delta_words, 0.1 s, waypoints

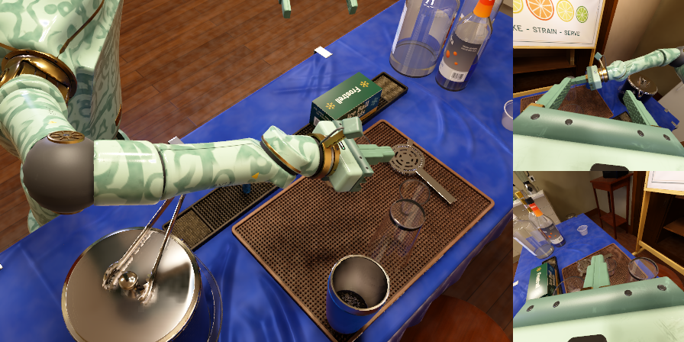R 215 623 488, 87 37 32, 34 1 -94, 0. L 103 459 660, 11 28 -95, -99 -1 -11, 96. Camera 840, 0 81 59, 100 0 0

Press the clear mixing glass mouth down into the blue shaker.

R right 1 tipaway 0 L right 0 tipaway 0
